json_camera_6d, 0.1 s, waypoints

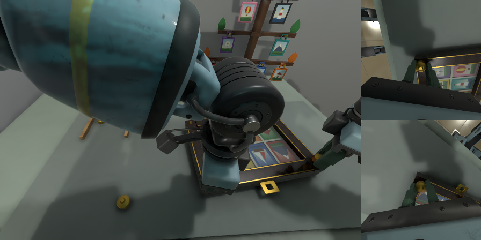R 326 89 333, 0 71 70, -67 52 -53, 25. L 62 124 309, -1 72 70, 17 -68 71, 25. Base. Camera 372, 0 -71 -70
{"right": {"position": [0.326, 0.089, 0.333], "rotation": [0.740, 0.474, -0.477, -0.672, 0.522, -0.525], "gripper": 0.025}, "left": {"position": [0.062, 0.124, 0.309], "rotation": [-0.985, -0.126, 0.119, 0.173, -0.684, 0.708], "gripper": 0.025}, "base": [0.000, 0.000, 0.000]}

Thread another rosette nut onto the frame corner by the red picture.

{"right": {"position": [0.326, 0.090, 0.336], "rotation": [0.737, 0.478, -0.478, -0.675, 0.520, -0.523], "gripper": 0.019}, "left": {"position": [0.063, 0.124, 0.310], "rotation": [-0.984, -0.135, 0.119, 0.179, -0.679, 0.712], "gripper": 0.019}, "base": [0.000, 0.001, 0.000]}
